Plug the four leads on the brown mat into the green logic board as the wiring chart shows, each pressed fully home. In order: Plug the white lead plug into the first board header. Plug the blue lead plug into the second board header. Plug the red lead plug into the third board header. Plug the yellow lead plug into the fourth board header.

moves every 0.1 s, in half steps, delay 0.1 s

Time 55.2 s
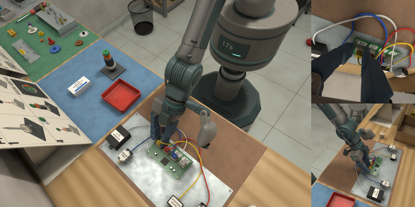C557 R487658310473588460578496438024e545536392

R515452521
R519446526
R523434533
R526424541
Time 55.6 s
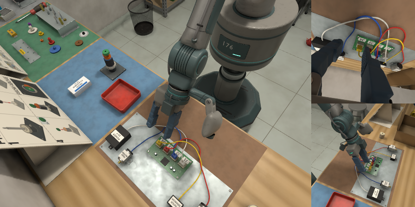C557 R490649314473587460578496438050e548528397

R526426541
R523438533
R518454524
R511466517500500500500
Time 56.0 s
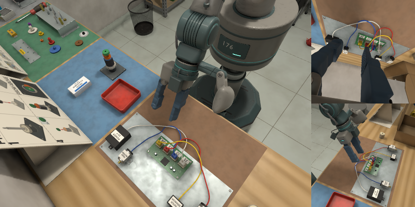C557 R496634322473587460578496438050e556517407

R506480510
hold
hold
hold
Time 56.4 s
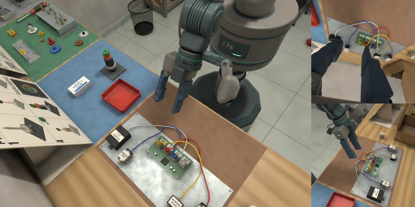C557 R497630324473587460578496438050e558514411

hold
hold
hold
hold
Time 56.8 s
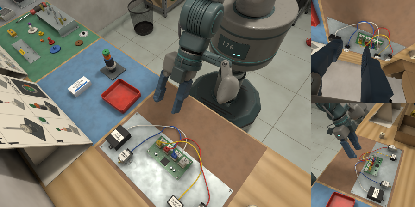C557 R497630324473587460578496438050e558514410

hold
hold
hold
hold
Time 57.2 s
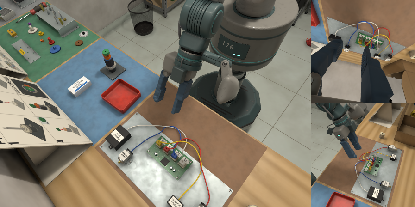C557 R497630324473587460578496438050e558514410

done
